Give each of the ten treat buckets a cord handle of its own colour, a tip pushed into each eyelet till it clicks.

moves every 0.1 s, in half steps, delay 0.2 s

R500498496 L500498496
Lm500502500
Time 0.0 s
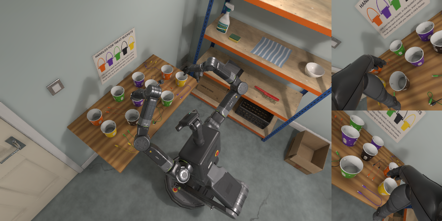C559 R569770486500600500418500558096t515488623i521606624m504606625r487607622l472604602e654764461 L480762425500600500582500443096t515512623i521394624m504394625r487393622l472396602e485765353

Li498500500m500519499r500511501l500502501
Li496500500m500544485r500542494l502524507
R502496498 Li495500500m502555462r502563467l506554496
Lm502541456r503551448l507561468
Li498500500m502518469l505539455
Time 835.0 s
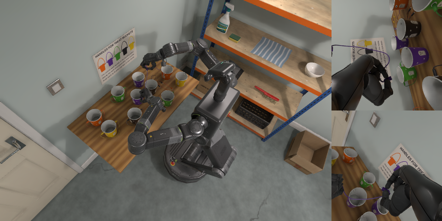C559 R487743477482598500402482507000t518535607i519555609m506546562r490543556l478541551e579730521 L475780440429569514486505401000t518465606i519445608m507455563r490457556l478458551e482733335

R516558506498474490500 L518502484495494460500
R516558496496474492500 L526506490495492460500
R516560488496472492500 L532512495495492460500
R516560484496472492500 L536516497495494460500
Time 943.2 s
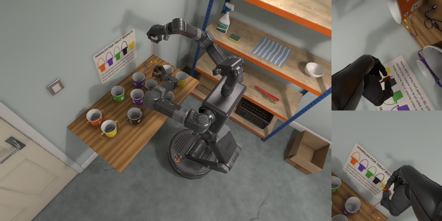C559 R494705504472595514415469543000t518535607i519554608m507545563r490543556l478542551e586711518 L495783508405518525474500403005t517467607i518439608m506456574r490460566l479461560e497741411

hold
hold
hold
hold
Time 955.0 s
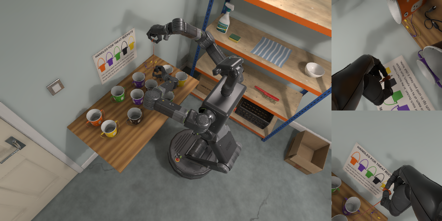C559 R494705504472595514415469543000t518535607i519554608m507545563r490543556l478542551e586711518 L495783508405518525474500403001t518465606i519442608m507457574r490460566l479461560e497741411

Lt500496498i500504498m500500497r500500497l500500497
hold
Lm500500497r500500497l501500497
Lm500500497r500500497l501500498
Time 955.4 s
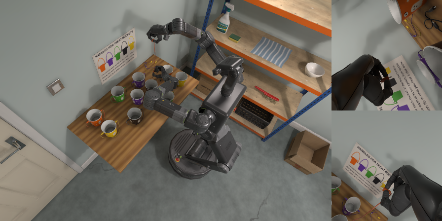C559 R494705504472595514415469543000t518535607i519554608m507545563r490543556l478542551e586711518 L495783508405518525474500403000t518465605i519443607m506457573r491460565l479461559e497741411

Lm500500497l500500498
Li501503499m500500497r500500497l500500498
Lm500500497l500500498
hold
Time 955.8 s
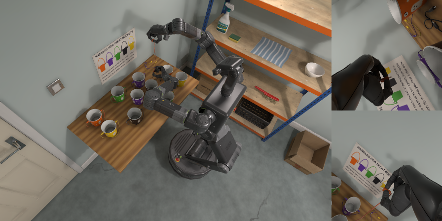C559 R494705504472595514415469543000t518535607i519554608m507545563r490543556l478542551e586711518 L495783508405518525474500403000t517464605i519443607m506456568r491460561l479460555e497741411

Lt501497499i500503499m500499498r499499499l500499499
hold
hold
Lm500500499r500499499l500499499
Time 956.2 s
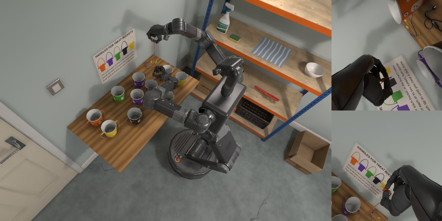C559 R494705504472595514415469543000t518535607i519554608m507545563r490543556l478542551e586711518 L495783508405518525474500403000t518464605i519444607m506456565r490460559l479460553e497741411

hold
Lt500499500i500501500
Lt500501500i500499500m500500501r500501501l500501501
hold
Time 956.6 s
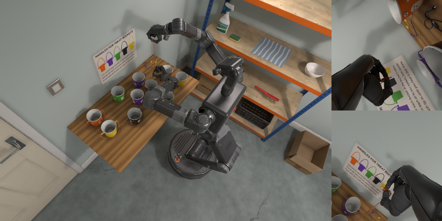C559 R494705504472595514415469543000t518535607i519554608m507545563r490543556l478542551e586711518 L495783508405518525474500403000t518464605i519444607m506456564r490459558l478459552e497741411

Lt500502500i500498499
hold
Li500499500
Li500498500m500501503r500500502l500500502
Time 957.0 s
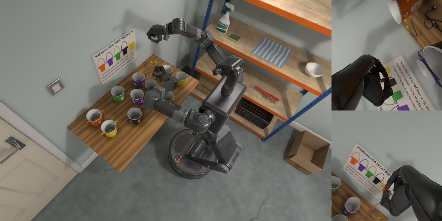C559 R494705504472595514415469543000t518535607i519554608m507545563r490543556l478542551e586711518 L495783508405518525474500403002t518466606i519442607m506456565r490460559l478460553e497741411

Lm500501505r500500503l501501503
Li500499500m500500506r500500504l501502503
Lm500500505r500500504l501501503
Lt500500501m500500502r500499503
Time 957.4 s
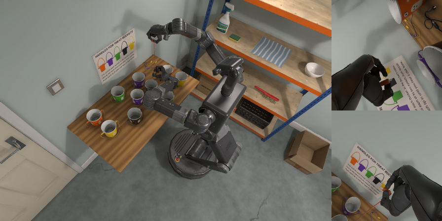C559 R494705504472595514415469543000t518535607i519554608m507545563r490543556l478542551e586711518 L495783508405518525474500403004t518467606i519440607m506457568r490460561l478460555e497741411

Lm500500502r500500502l500500502
Lm500500502r500500502
Ll500500501
hold
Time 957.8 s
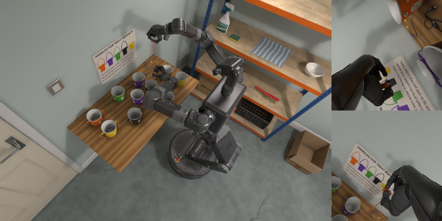C559 R494705504472595514415469543000t518535607i519554608m507545563r490543556l478542551e586711518 L495783508405518525474500403004t518467607i519440607m506457573r490460565l479461559e497741411

hold
hold
L500496498
hold
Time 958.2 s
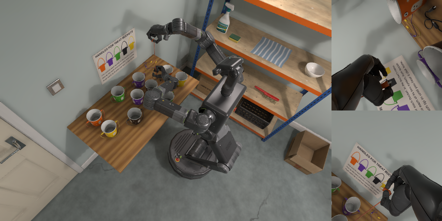C559 R494705504472595514415469543000t518535607i519554608m507545563r490543556l478542551e586711518 L495783508405518525474500403004t518467607i519440607m506457574r490460566l479461559e497741411

hold
L502496500
hold
hold
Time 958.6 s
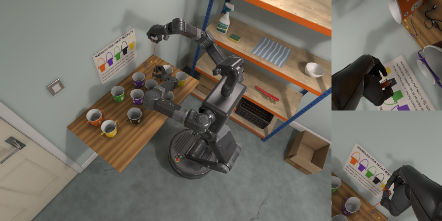C559 R494705504472595514415469543000t518535607i519554608m507545563r490543556l478542551e586711518 L494783508405518525474500403004t518467607i519440607m506457574r490460566l479461559e497741411

L502498498
hold
hold
hold
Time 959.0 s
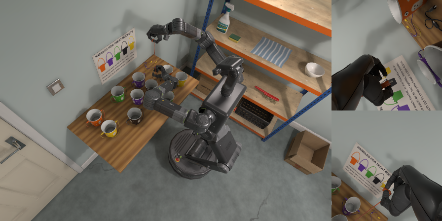C559 R494705504472595514415469543000t518535607i519554608m507545563r490543556l478542551e586711518 L495783508405518525474500403004t518467607i519440607m506457574r490460566l479461559e497741411

hold
hold
hold
hold
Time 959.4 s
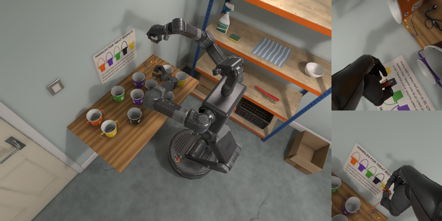C559 R494705504472595514415469543000t518535607i519554608m507545563r490543556l478542551e586711518 L495783508405518525474500403004t518467607i519440607m506457574r490460566l479461559e497741411

hold
hold
hold
hold
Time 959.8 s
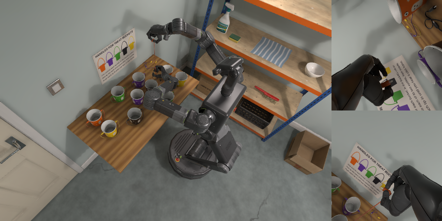C559 R494705504472595514415469543000t518535607i519554608m507545563r490543556l478542551e586711518 L495783508405518525474500403004t518467607i519440607m506457574r490460566l479461559e497741411

hold
hold
hold
hold
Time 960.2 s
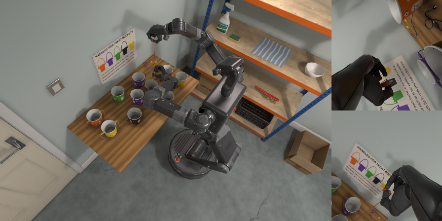C559 R494705504472595514415469543000t518535607i519554608m507545563r490543556l478542551e586711518 L495783508405518525474500403004t518467607i519440607m506457574r490460566l479461559e497741411

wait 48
L502498496
L502498494
L504498492
L504498488
L504498486
L504498486
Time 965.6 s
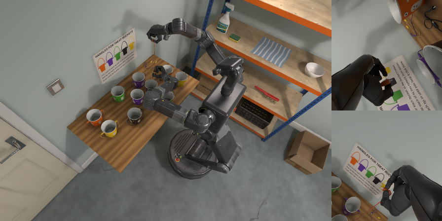C559 R494705504472595514415469543000t518535607i519554608m507545563r490543556l478542551e586711518 L495783507405518525474500403004t518467607i519440607m506457574r490460566l479461559e496741410

L506498486
L506498486
L506498488
L508498488
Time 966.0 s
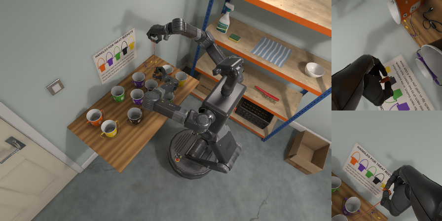C559 R494705504472595514415469543000t518535607i519554608m507545563r490543556l478542551e586711518 L496783505405518525474500403004t518467607i519440607m506457574r490460566l479461559e496741409

hold
L504498494
L504498496
Le500492500
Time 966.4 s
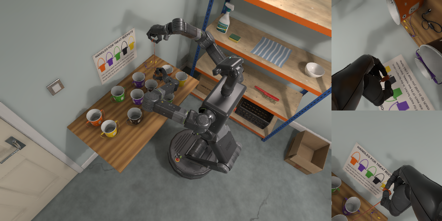C559 R494705504472595514415469543000t518535607i519554608m507545563r490543556l478542551e586711518 L496783503405518525474500403004t518467607i519440607m506457574r490460566l479461559e495741408

hold
hold
hold
hold
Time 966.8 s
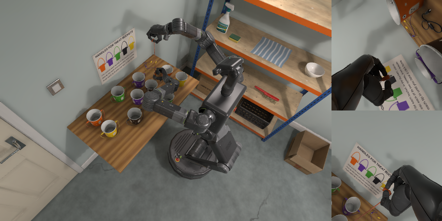C559 R494705504472595514415469543000t518535607i519554608m507545563r490543556l478542551e586710518 L497783503405518525474500403004t518467607i519440607m506457574r490460566l479461559e495740408

hold
hold
hold
hold
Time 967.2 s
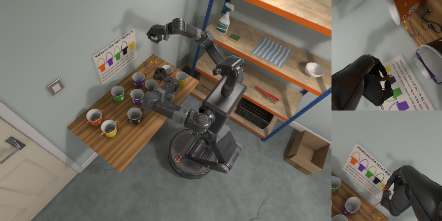C559 R494705504472595514415469543000t518535607i519554608m507545563r490543556l478542551e586710518 L497783503405518525474500403004t518467607i519440607m506457574r490460566l479461559e495740408

hold
hold
hold
hold
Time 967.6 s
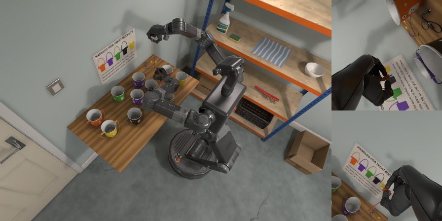C559 R494705504472595514415469543000t518535607i519554608m507545563r490543556l478542551e586710518 L497783503405518525474500403004t518467607i519440607m506457574r490460566l479461559e495740408

hold
hold
hold
hold
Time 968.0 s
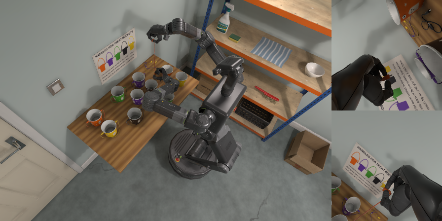C559 R494705504472595514415469543000t518535607i519554608m507545563r490543556l478542551e586710518 L497783503405518525474500403004t518467607i519440607m506457574r490460566l479461559e495740408

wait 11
L504498500
L506498500
hold
L504496500
hold
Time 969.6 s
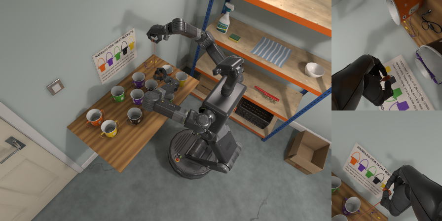C559 R494705504472595514415469543000t518535607i519554608m507545563r490543556l478542551e586710518 L497783503405518525474500403004t518467607i519440607m506457574r490460566l479461559e496741408

hold
hold
L502498498
hold
hold
L502498498
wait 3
Lt500495500i500504501
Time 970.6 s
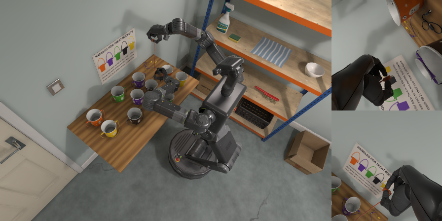C559 R494705504472595514415469543000t518535607i519554608m507545563r490543556l478542551e586710518 L497783503405518525474500403004t518467607i519440607m506457574r490460566l479461559e496741409

hold
Li500505500
Lt500502499i500501499
Lm500500499r500500499l500500499
Lt500501499m500500498r500500498
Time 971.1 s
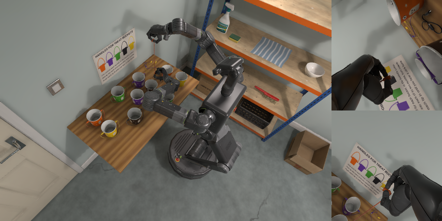C559 R494705504472595514415469543000t518535607i519554608m507545563r490543556l478542551e586710518 L497783503405518525474500403000t518464607i518442609m506457574r490460566l479461559e496741409

Lt500499499i500501499
Lm500500498l500499499
Lr500499499
Lt500498499i500502499
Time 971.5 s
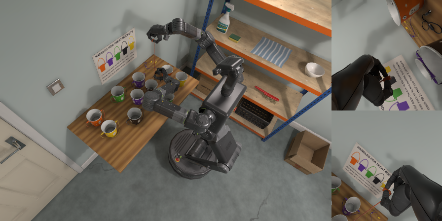C559 R494705504472595514415469543000t518535607i519554608m507545563r490543556l478542551e586710518 L497783503405518525474500403001t518465606i518443607m506457572r490460564l478460558e496741409

Lt500496499i500504499m500500498r500499498l501500498
Lm500500497r500500497l501499498
Li501503499m500500497l501499498
Li501503498m500500497r500500497l500500498
Lt501496498m500500497r500500497l500500498
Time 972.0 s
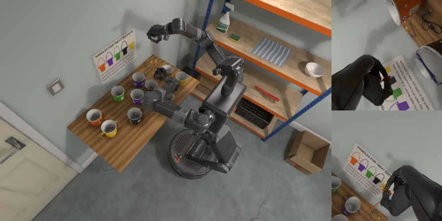C559 R494705504472595514415469543000t518535607i519554608m507545563r490543556l478542551e586710518 L497783503405518525474500403000t517465606i519444608m506457569r490459562l479460556e496741409

Ll500500498
hold
R504500500t501513493i503487490 L504498498t501493497i501507497m500499499r499499499
R506506504t501514493i503486490 Lt501489494i502511494
